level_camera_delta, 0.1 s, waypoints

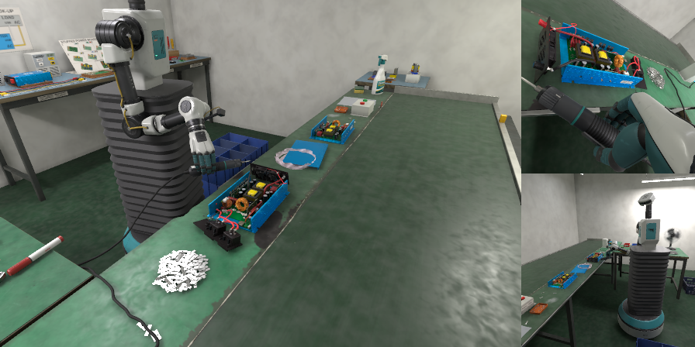R -185 508 967, 2 100 4, 40 3 -92, 33, tips 15 18 124, 21 66 126, 4 66 125, -12 66 122, -27 63 108. Base. Camera 556, 0 48 88, 100 0 0

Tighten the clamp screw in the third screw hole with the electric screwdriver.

R477502497501522501486t499531491i499485495m500492498r500495499l501499500 B500499500
